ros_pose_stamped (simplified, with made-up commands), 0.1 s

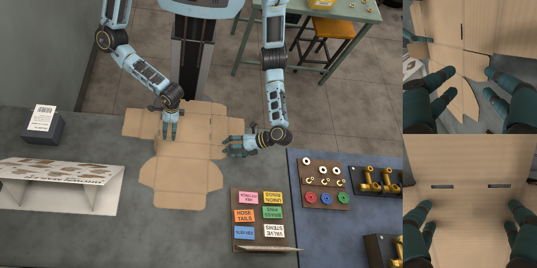R 378 -64 15, 2 0 -100, -100 0 -2, 108, tips 19 -62 131, 19 62 131, -19 62 131, -19 -62 131. L 485 185 52, 0 -71 -70, 0 70 -71, 40, tips 19 28 131, 19 -28 131, -19 -27 131, -19 28 131. Base. Camera 946 -26 1062, -45 8 -89, -5 99 12
right_pose: {position: {x: 0.3784, y: -0.0643, z: 0.0152}, orientation: {x: -0.708, y: 0.706, z: -0.006, w: 0.005}}
right_gripper: {position: 0.1082}
right_thumb: {thumb_x: 0.0186, thumb_y: -0.0621, thumb_z: 0.1310}
right_index: {index_x: 0.0186, index_y: 0.0623, index_z: 0.1307}
right_middle: {middle_x: -0.0186, middle_y: 0.0623, middle_z: 0.1307}
right_ring: {ring_x: -0.0186, ring_y: -0.0622, ring_z: 0.1308}
left_pose: {position: {x: 0.4851, y: 0.1854, z: 0.0524}, orientation: {x: -0.001, y: 0.923, z: -0.386, w: 0.001}}
left_gripper: {position: 0.0397}
left_thumb: {thumb_x: 0.0185, thumb_y: 0.0279, thumb_z: 0.1306}
left_index: {index_x: 0.0186, index_y: -0.0280, index_z: 0.1312}
left_middle: {middle_x: -0.0186, middle_y: -0.0274, middle_z: 0.1313}
left_ring: {ring_x: -0.0186, ring_y: 0.0280, ring_z: 0.1313}
base: {forward: 0.0000, left: 0.0000, turn_left: 0.000}

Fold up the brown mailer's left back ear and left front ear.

right_pose: {position: {x: 0.3765, y: -0.0651, z: 0.0133}, orientation: {x: -0.706, y: 0.706, z: -0.040, w: 0.038}}
right_gripper: {position: 0.1077}
right_thumb: {thumb_x: 0.0186, thumb_y: -0.0612, thumb_z: 0.1312}
right_index: {index_x: 0.0186, index_y: 0.0621, index_z: 0.1303}
right_middle: {middle_x: -0.0186, middle_y: 0.0621, middle_z: 0.1303}
right_ring: {ring_x: -0.0186, ring_y: -0.0613, ring_z: 0.1313}
left_pose: {position: {x: 0.4852, y: 0.1849, z: 0.0394}, orientation: {x: -0.001, y: 0.923, z: -0.386, w: 0.001}}
left_gripper: {position: 0.0402}
left_thumb: {thumb_x: 0.0185, thumb_y: 0.0281, thumb_z: 0.1304}
left_index: {index_x: 0.0186, index_y: -0.0284, index_z: 0.1313}
left_middle: {middle_x: -0.0186, middle_y: -0.0278, middle_z: 0.1314}
left_ring: {ring_x: -0.0186, ring_y: 0.0284, ring_z: 0.1314}
